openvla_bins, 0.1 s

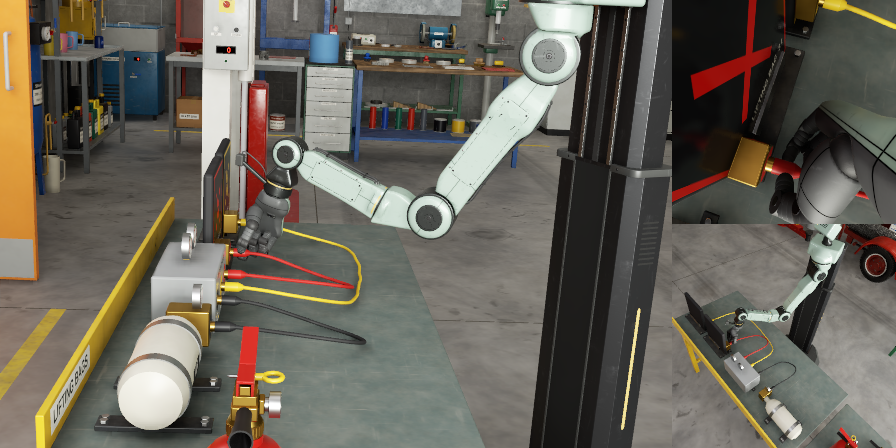R -216 75 2007, -42 83 -37, -1 41 91, 6, tips 20 39 128, 24 73 131, 8 54 76, -14 52 67. Base. Camera 632, 5 -97 -25

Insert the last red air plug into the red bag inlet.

132 119 128 128 128 128 12 128 127 128 128 129 128 128 128 128 128 128 128 128 128 128
